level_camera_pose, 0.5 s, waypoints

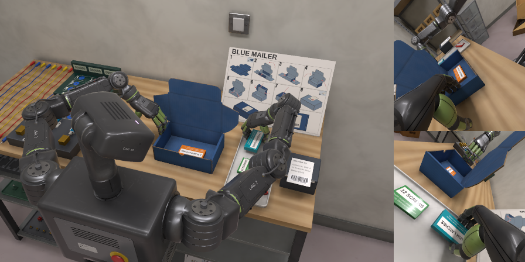R 201 982 1044, 4 99 10, -93 0 36, 47, tips 15 15 124, 21 77 125, 4 77 125, -12 76 122, -28 74 109. L -207 929 1050, 4 100 1, -94 3 35, 76, tips 15 -1 124, 21 -92 125, 4 -92 126, -12 -93 121, -27 -92 108. Base. Camera 1868, -2 67 74, 100 3 0
R550746511504599510407500536047t500500500i500500500m500500500r500500500l500500500 L448732513504600501406503535076t500500500i500500500m500500500r500500500l500500500 B500500500

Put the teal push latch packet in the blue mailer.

R552729502506599509414500552033t500512498i500493499m500497499r500498500 L448735512500600501406500535078i500499500m498495501r500501500l500498499
